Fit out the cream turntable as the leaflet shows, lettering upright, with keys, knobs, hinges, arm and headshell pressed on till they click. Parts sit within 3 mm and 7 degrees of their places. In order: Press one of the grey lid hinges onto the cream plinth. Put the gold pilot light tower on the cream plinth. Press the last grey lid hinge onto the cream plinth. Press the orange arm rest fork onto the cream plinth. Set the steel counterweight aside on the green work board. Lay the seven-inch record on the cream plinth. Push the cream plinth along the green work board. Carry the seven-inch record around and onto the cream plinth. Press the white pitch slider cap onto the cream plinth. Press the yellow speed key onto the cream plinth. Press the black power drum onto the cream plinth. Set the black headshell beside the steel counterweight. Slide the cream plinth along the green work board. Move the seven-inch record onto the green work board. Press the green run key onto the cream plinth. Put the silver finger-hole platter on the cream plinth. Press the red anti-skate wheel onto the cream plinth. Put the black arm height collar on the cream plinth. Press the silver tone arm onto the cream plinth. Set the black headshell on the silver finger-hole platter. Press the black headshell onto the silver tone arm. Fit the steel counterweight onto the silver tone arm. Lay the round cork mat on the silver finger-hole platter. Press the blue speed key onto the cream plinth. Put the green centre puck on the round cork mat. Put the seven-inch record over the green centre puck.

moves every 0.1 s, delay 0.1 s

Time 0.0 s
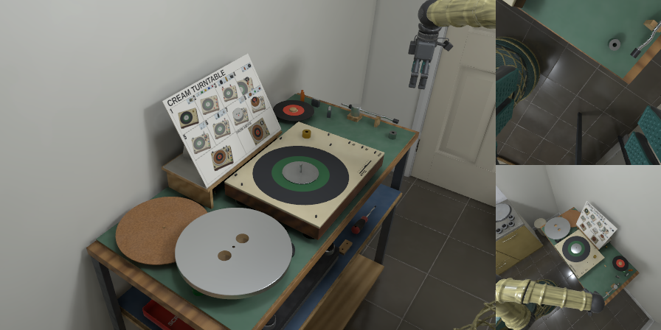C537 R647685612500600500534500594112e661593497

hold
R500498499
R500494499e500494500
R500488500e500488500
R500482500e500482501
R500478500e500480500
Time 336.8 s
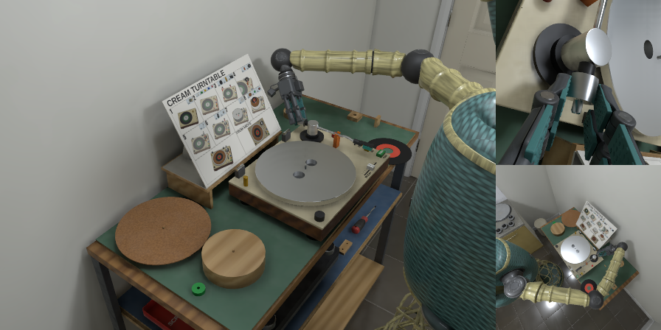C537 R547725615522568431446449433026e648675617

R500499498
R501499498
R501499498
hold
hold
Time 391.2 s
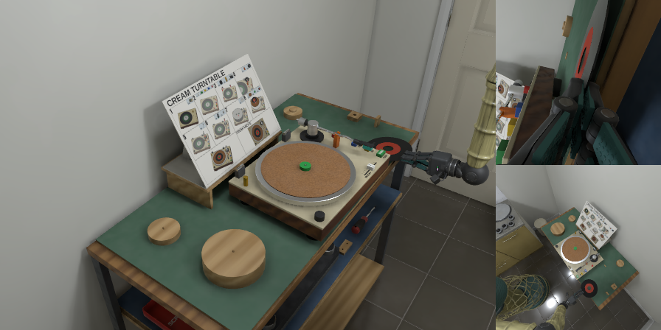C537 R647754593421515560512599491001e697625562

R500498499
R500489499
R500477499
R500463499
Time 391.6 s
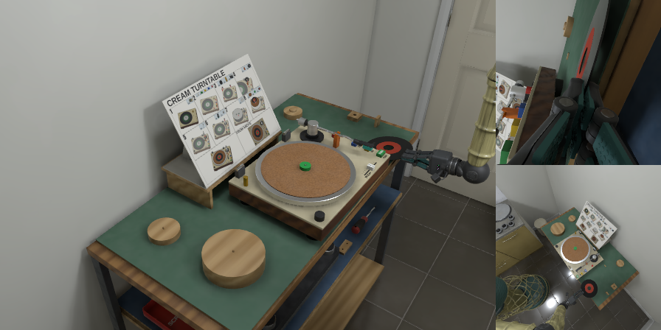C537 R647751593421515560512599491001e697623562

R500454499e506456484
R500448500
R498445499
R495445496
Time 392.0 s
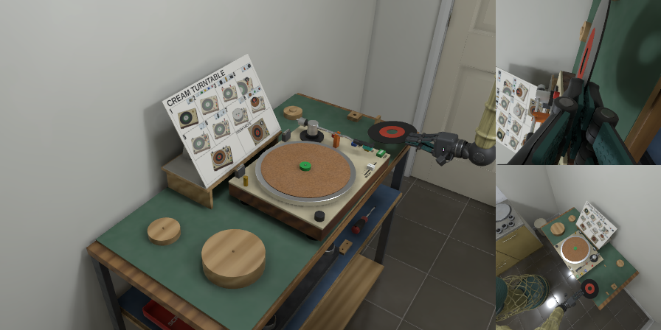C537 R647731593421516560512599490001e700605555

R489449492e504454472
R475463482e491468476
R462479473501500501500e480483482
R455492468e473496488
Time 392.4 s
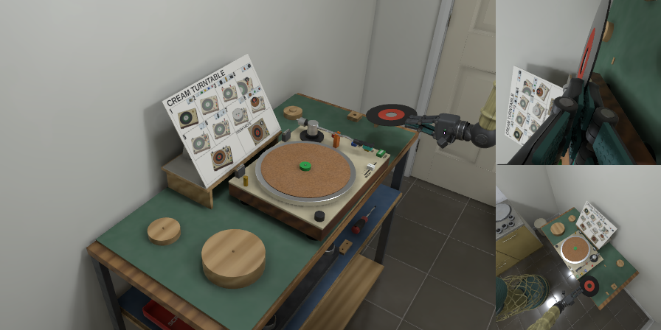C537 R637712586421515560512599491001e699584543

R454498468500500501500e469501489
R455499467e468503489
R455498466500499501500e467503488
R454498466e467504487
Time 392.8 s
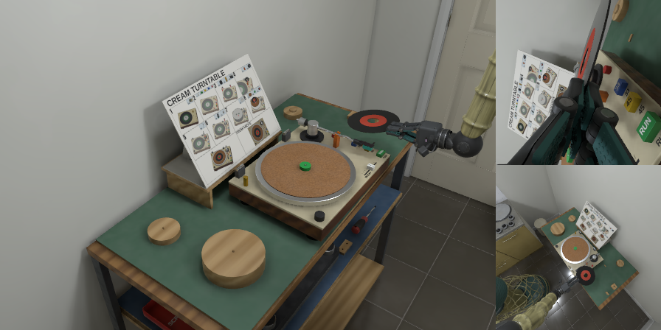C537 R620711574422514561511599491001e689584539

R454499467500500501500e467504486
R454500467500500501500e467505484
R455499466e467505482
R455498466500499501500e467505481
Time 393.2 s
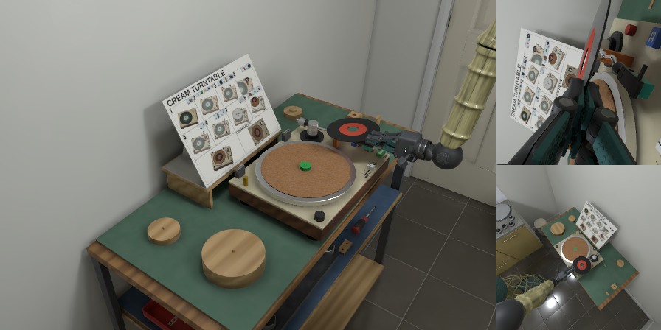C537 R599711560422513561509599491001e674586533

R455498466e469505481
R454499467500500501500e469506480
R455499467500500501500e469507479
R455498467e471506478
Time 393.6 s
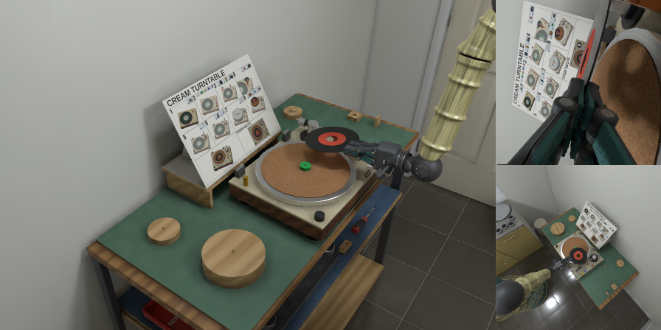C537 R577711544421512561508599491001e657589522

R457500468500499501500e472508479
R466506474e475512484
R476512483e479515490
R488517491e484518497
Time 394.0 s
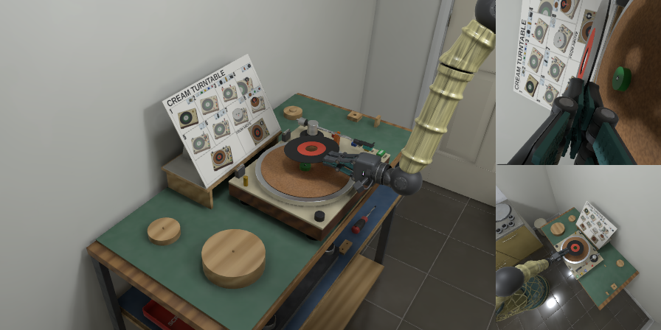C537 R563712533421511560507599491001e648592516

R496520497e487519501
R500521499e489519503
R500518500e491517503
R500511500e495511502
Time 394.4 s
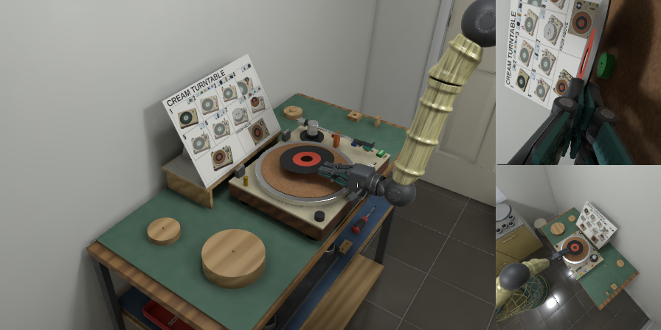C537 R561721532421511560507599491001e642600515

Re498504500
hold
hold
hold
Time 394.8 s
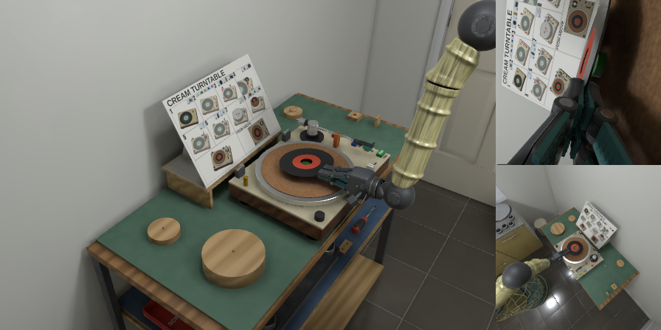C537 R560723532421511560507599491001e641602516

hold
R499506500500500501500
R498512500
R498510501
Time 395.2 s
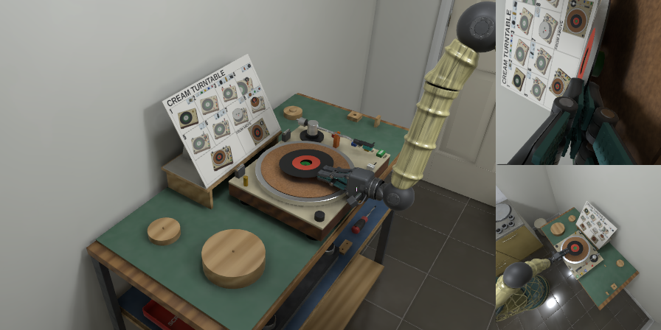C537 R560724532421511560506599490001e640603516

hold
hold
hold
hold
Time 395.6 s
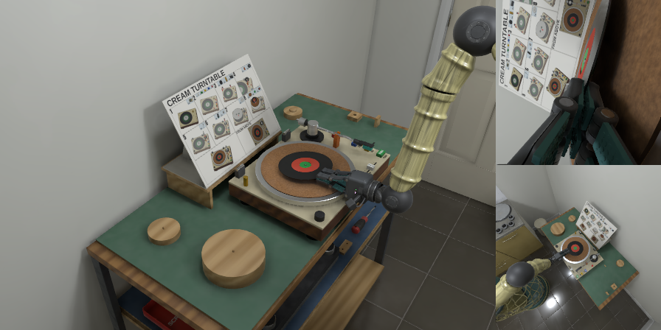C537 R560726532421510560506599491001e639606517

hold
R500498500496500494511
R499497500491500489500
R499495500490500487500
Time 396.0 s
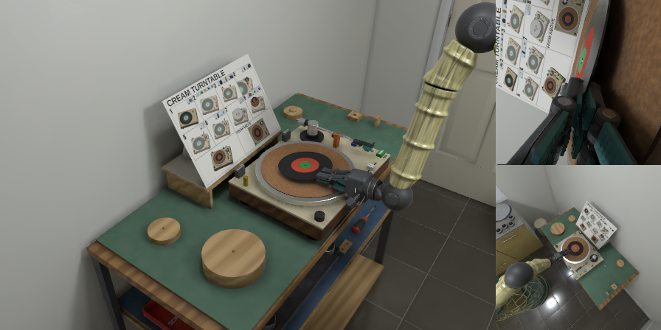C537 R560726533422517559511598486012e640604517

R500496500491499488500
R501498498494499492500
R502499496
R504500493
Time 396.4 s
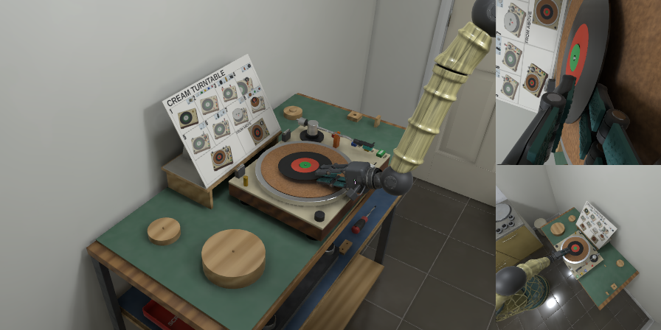C537 R560725532425534556525594476017e647594516

R506499491e498497495
R508500489e497497494
R508499487
R508500487
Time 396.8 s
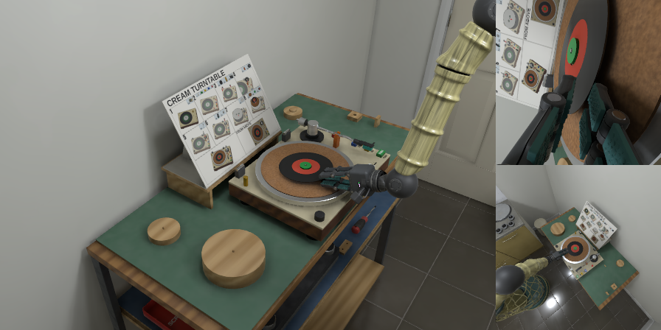C537 R563725528425535556525594476017e647593515

R507500489
R504500494
hold
hold
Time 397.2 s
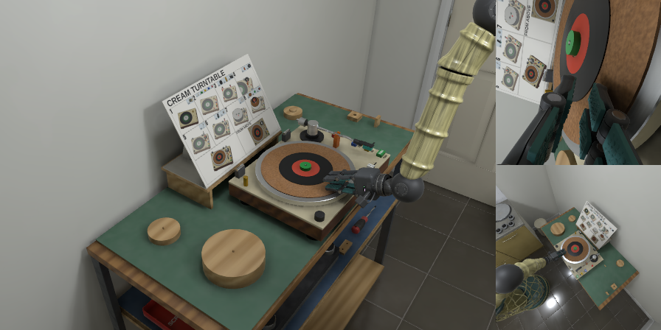C537 R565725524425534556525594476017e646592513

hold
R499500503500505500500
R497501506500510500500
R495501507500512500500
R494501507500512500500
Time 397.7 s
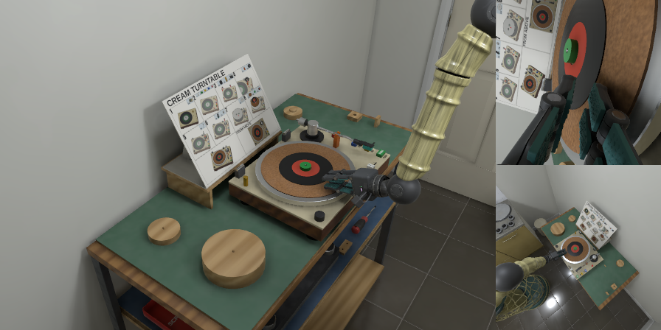C537 R564725526430535563523594474017e644593512

R495501508500511500500
R496501507500510500500
R497500504500506500500
R497500503
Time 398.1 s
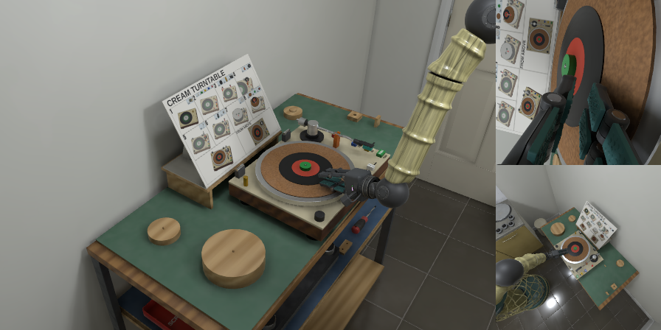C537 R562725529441535573518594470017e640595509

R497500504
R498500504
hold
hold
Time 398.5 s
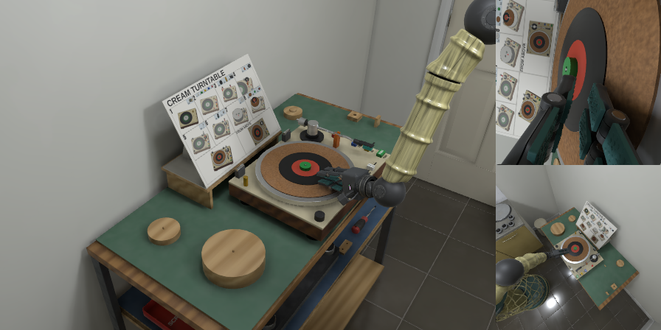C537 R561725531441535573518594470017e640595509

hold
R500488500
R500474500e512478493
R500459499
R501449498500500500540
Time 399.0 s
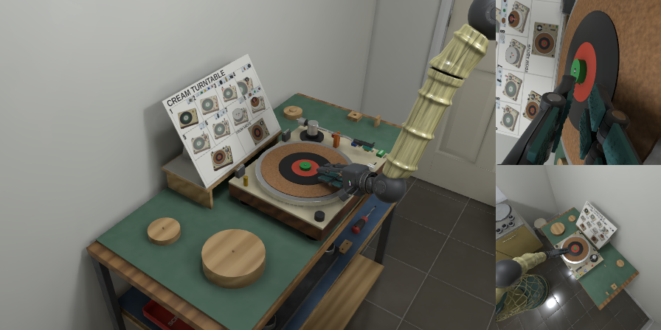C537 R561720531441535573518594470017e643591508

R508447498500500500540
R518453496500500500540
R533472492500500500540
R546492489500501500531e521483499
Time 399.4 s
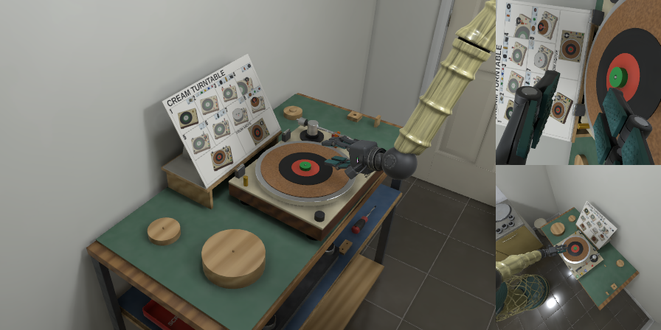C537 R566697529441535573518594470063e659571504

R550505488e514491502
R547509489e510496504
R537508492e505499505
R525506495e503500504
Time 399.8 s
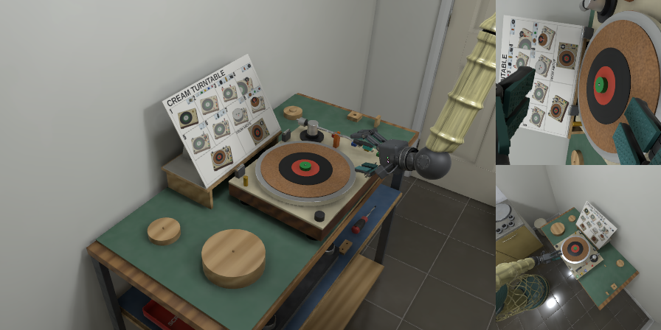C537 R587699524441535573518594470090e664568506

R512503497
hold
hold
hold
